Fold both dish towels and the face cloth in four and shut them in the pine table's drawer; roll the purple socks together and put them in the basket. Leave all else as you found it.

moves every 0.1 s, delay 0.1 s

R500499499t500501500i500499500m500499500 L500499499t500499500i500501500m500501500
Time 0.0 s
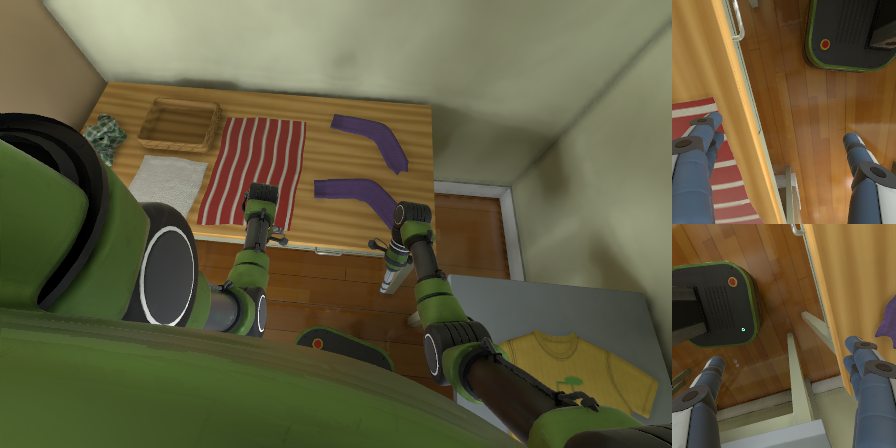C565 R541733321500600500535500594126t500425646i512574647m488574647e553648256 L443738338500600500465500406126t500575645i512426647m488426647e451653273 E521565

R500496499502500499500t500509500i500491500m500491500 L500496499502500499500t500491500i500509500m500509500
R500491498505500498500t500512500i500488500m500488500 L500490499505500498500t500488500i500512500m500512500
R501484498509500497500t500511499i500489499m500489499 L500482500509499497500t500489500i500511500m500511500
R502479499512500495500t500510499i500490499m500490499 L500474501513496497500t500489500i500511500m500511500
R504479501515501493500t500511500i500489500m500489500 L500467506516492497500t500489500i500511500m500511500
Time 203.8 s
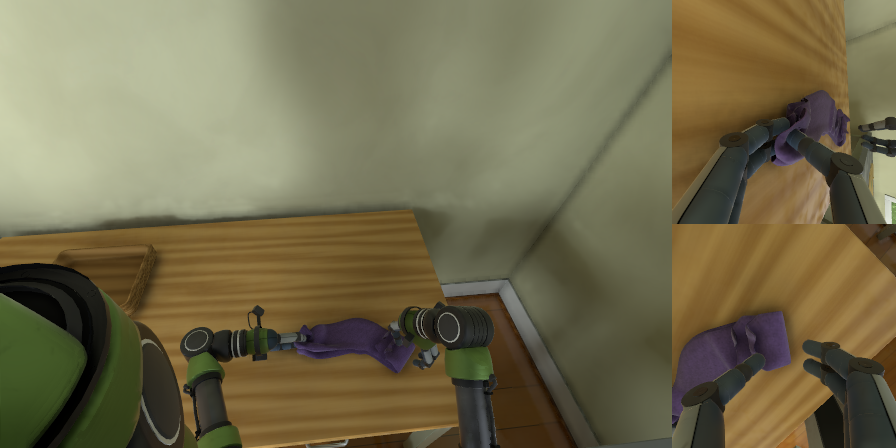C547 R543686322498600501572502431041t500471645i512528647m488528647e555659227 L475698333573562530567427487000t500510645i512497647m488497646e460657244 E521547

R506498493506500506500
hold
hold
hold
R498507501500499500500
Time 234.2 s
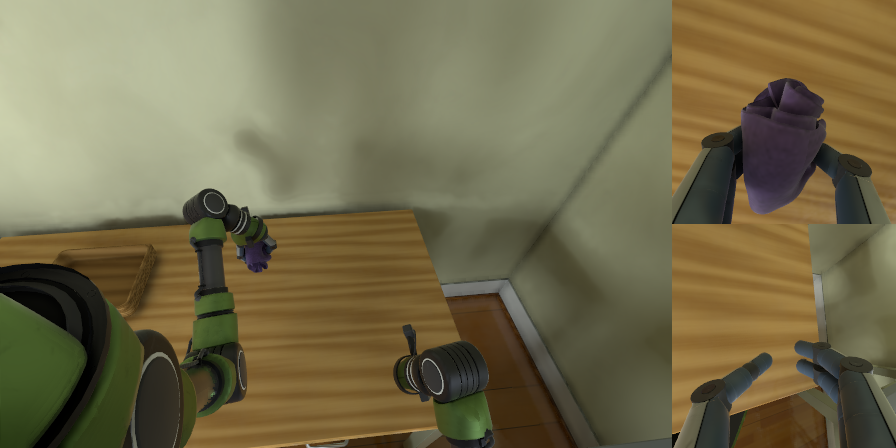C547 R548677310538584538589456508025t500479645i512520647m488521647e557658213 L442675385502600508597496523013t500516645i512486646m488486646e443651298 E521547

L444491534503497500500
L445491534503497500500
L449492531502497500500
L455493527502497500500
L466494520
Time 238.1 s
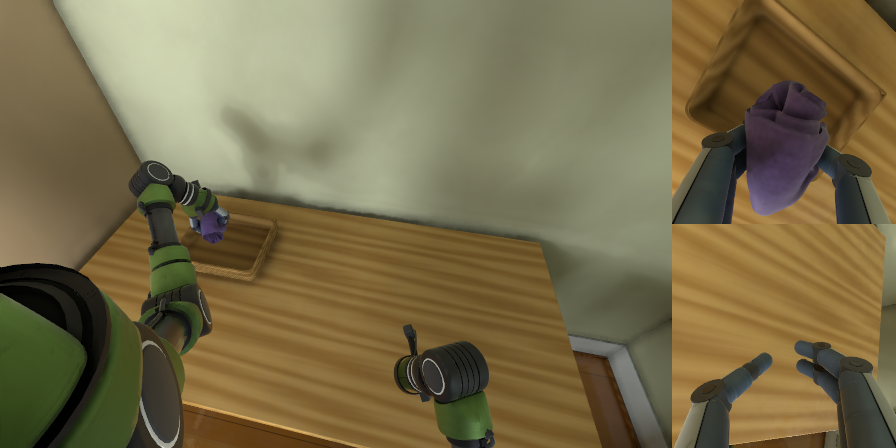C547 R548677309538584538589456508025t500479645i512520647m488520647e556658212 L408671406503599513596494529012t500516644i512486646m488486646e425635317 E521547

L501500499
L502505500499500500500
L502512502498500501500
L503523506496500502500
L504533509494501502500
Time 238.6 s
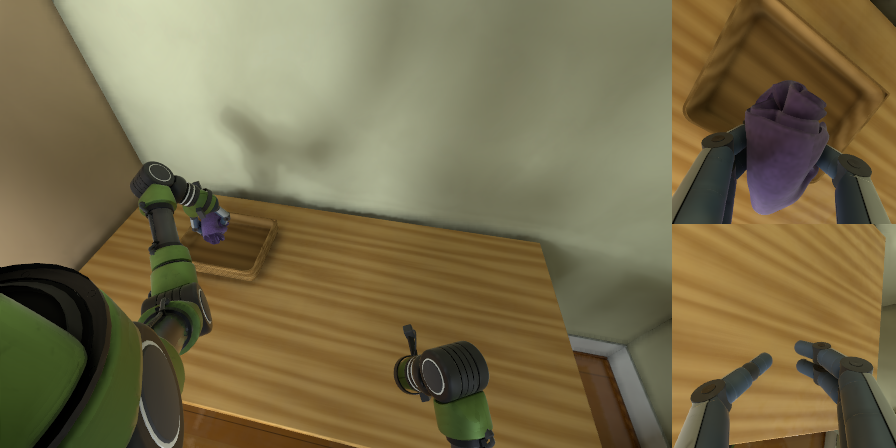C547 R548677309538584538589456508025t500479645i512520647m488520647e557658212 L409672407503599512596494529012t500516644i512486646m488486646e426635318 E521547

L504539510493501502500
L503539508494501502500
L503536505496500502500
L502530502
L501521500
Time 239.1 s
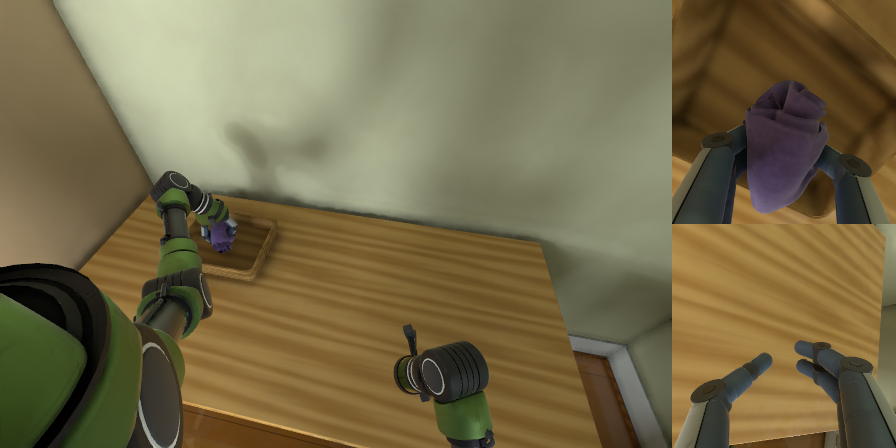C547 R548677309538584538589456508025t500479645i512520647m488520647e557658212 L410689410500600503596499528012t500515644i512486646m488486646e426629324 E521547

L501513499
L501506499500500500500
L501502499
hold
hold
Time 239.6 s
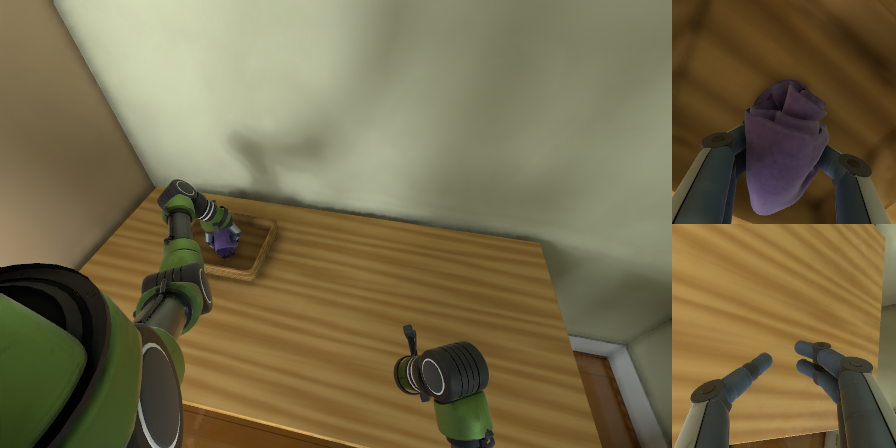C547 R548677309538584538589456508025t500479645i512520647m488520647e557658212 L410695411499600502596500528012t500515644i512486646m488486646e426628325 E521547

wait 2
L500497499t500490496i500508497m500509496
L500496499t500499499i500499499m500500499
L500495499t500517502i500482501m500482501
L501494499t500529501i500471500m500472500
L501492499t500528500i500472500m500472499
L501488498i500483499m500483499
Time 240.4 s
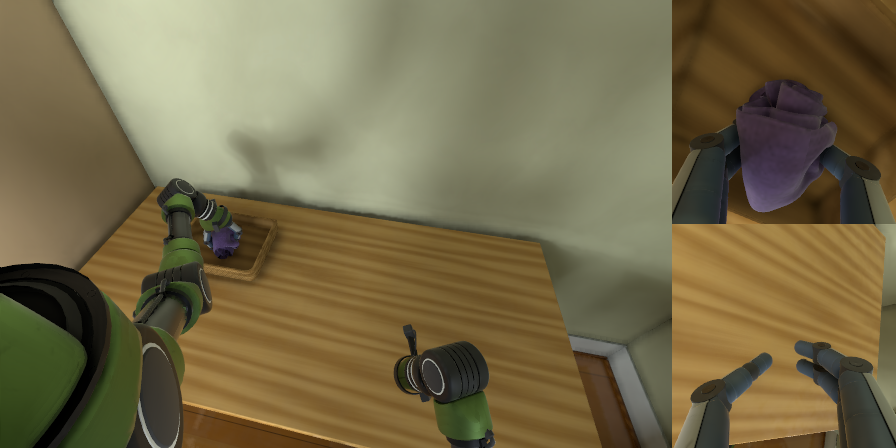C547 R548677309538584538589456508025t500479645i512520647m488520647e557658212 L410694411499600502596500528043t500531646i512471647m488471647e426628325 E521547

L501481498t500506500i500494500m500493500
L501474498
L502468494
L504466489501500500500m500501500
L508467478503500500500
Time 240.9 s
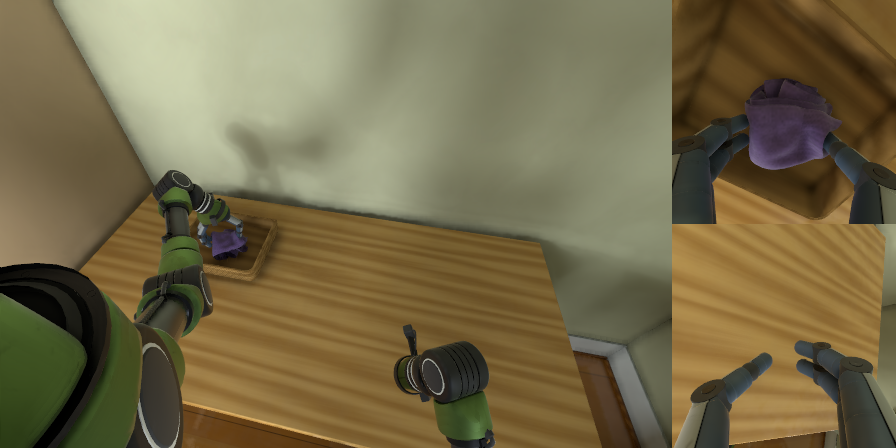C547 R548677309538584538589456508025t500479645i512520647m488520647e557658212 L410686410499600502596500528075t500547646i512455647m488454647e426629324 E521547

L512471468504500499500
L516476456505500498500
L519480449505500498500
L519484449505500498500
L517487454504500498500
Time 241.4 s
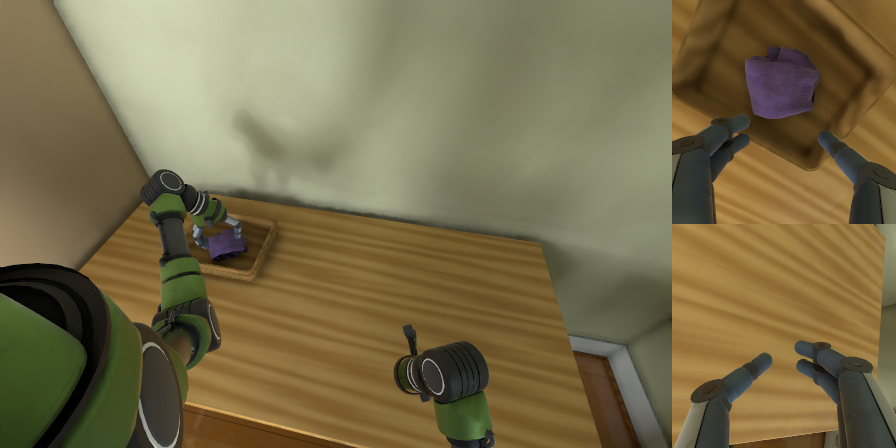C547 R548677309538584538589456508025t500479645i512520647m488520647e557658212 L415674397501600509596497528074t500547646i512455647m488455647e431642310 E521547

L513490465503499499500
L509493475502500499500
L506496486
hold
hold
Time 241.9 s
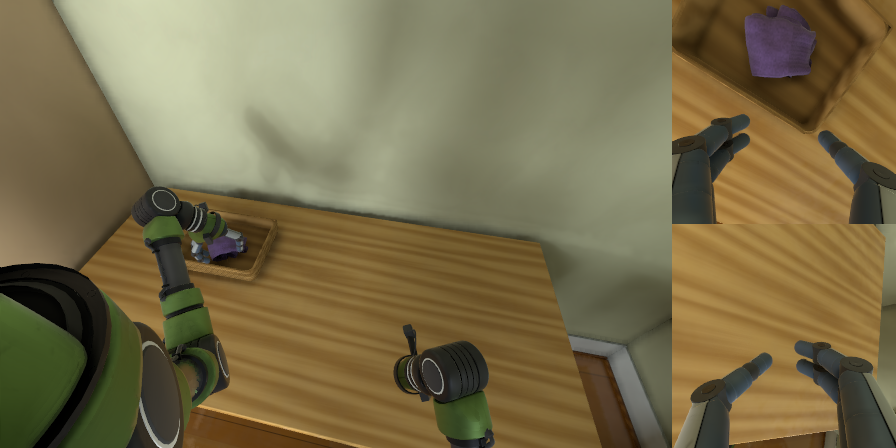C547 R548677310538584538589456508025t500479645i512520647m488520647e557658213 L420670383502599514596494528074t500547646i512455647m488455647e435649298 E521547

hold
hold
hold
hold
hold
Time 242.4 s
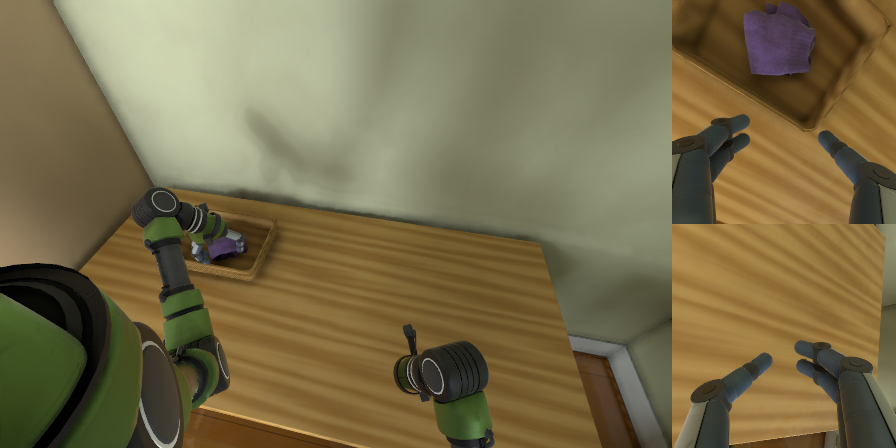C547 R548677310538584538589456508025t500479645i512520647m488520647e557658213 L421670383502599513596494528074t500547646i512455647m488455647e435650298 E521547

hold
hold
hold
hold
hold
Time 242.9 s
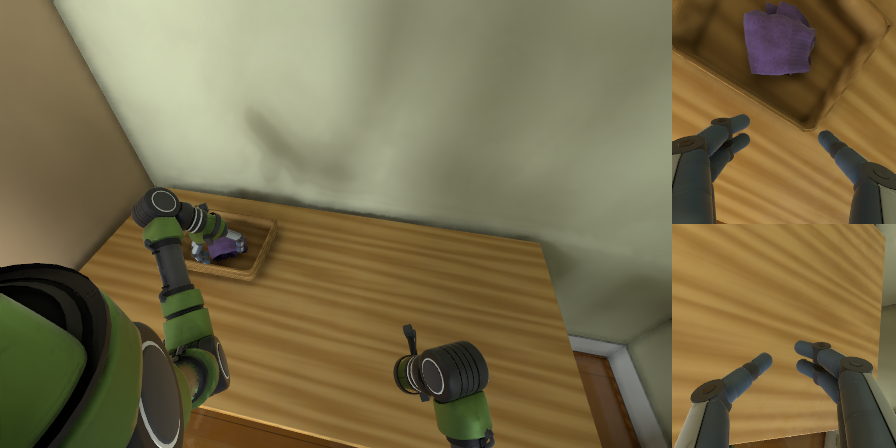C547 R548677310538584538589456508025t500479645i512520647m488520647e557658213 L421670383502599513596494528074t500547646i512455647m488455647e435650298 E521547

done
